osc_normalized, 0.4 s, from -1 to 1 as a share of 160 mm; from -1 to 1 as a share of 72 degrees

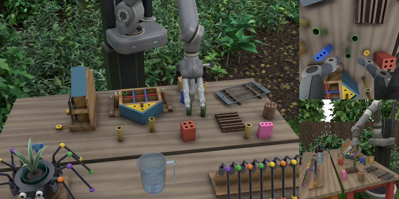R 559 62 109, 6 -2 -100, 92 -38 7, 45, tips 0 -35 176, 30 124 157, 0 33 178, -30 125 157. Base. Camera 1534 -568 863, -76 34 -56, 43 90 -4

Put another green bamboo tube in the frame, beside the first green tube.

[-0.001, -0.007, -0.095, 0.000, 0.000, 0.000, 0.54, 0.000, 0.037, 0.001, 0.000, 0.000, 0.000, 0.000, -0.031, 0.000, 0.000, 0.000, 0.000, 0.000, 0.000, 0.000]
